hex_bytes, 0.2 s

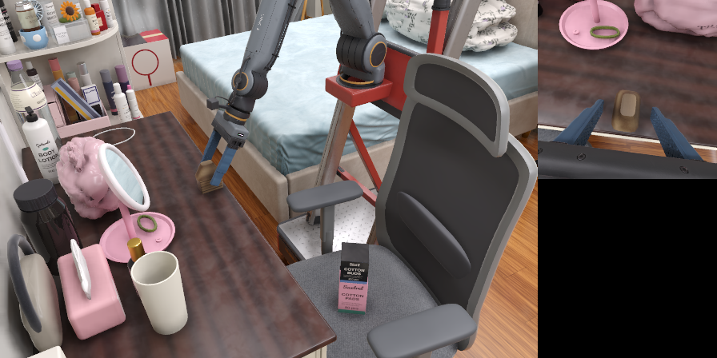R -207 684 1024, -48 84 -24, -44 1 90, 85. Camera 1502, -3 57 82, 100 6 0

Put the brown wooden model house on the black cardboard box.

8078038DA800800800551
